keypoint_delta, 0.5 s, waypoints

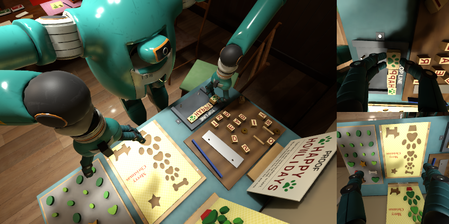R -145 399 126, 0 100 0, 78 0 63, 126, tips 0 -75 146, 12 74 147, -12 74 147. L 203 600 453, 0 100 1, 62 1 -78, 26, tips 0 23 145, 12 -21 147, -12 -20 147. Base. Camera 664, -2 85 53, 100 3 0

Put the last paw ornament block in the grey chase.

R500500500 L500512499489501512508501489t500495499i500504499m500505499 B500500500
